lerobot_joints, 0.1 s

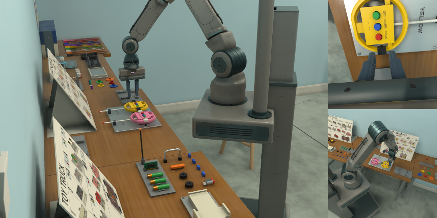R joints 31 30 32 120 -27 36 -101, 487 -29 69, 0 1 -100, 86 51 1, 24. Torso joints 471. Base. Camera -95 1601 674, 24 -90 -37, -97 -25 -3
{"j1.pos": 30.8, "j2.pos": 30.4, "j3.pos": 32.4, "j4.pos": 120.2, "j5.pos": -26.6, "j6.pos": 36.3, "j7.pos": -100.6, "grip.pos": 22, "t1.pos": 471.1, "forward.pos": 0.0, "left.pos": 0.0, "turn_left.pos": 0.0}

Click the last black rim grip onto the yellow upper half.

{"j1.pos": 33.2, "j2.pos": 27.2, "j3.pos": 35.7, "j4.pos": 117.3, "j5.pos": -22.7, "j6.pos": 42.3, "j7.pos": -103.8, "grip.pos": 50, "t1.pos": 471.1, "forward.pos": 0.0, "left.pos": 0.0, "turn_left.pos": 0.0}
